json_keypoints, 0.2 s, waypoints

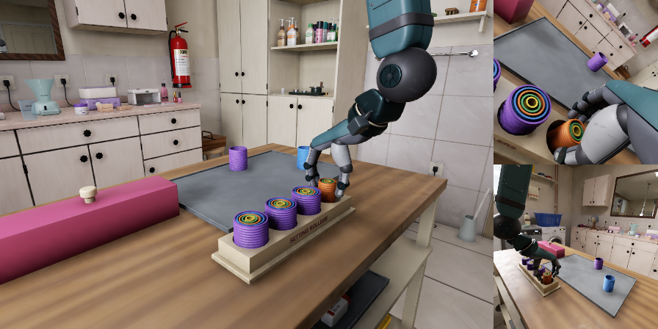R 437 -47 59, 2 -2 -100, 99 -14 2, 43, tips 15 17 124, 24 75 126, 6 76 126. Camera 138 417 274, 72 -62 -30, -66 -75 -2
{"arm": {"points": [434.5, -44.4, 179.3, 405.6, -42.2, 58.6, 468.2, -51.1, 60.1], "thumb": [14.5, 17.5, 124.4], "index": [24.0, 75.4, 126.0], "middle": [6.4, 76.0, 126.0]}}

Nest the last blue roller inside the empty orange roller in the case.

{"arm": {"points": [434.6, -44.3, 179.4, 406.1, -42.3, 58.8, 467.9, -51.0, 60.2], "thumb": [15.4, 17.3, 124.4], "index": [24.0, 75.5, 125.0], "middle": [6.4, 75.7, 125.0]}}
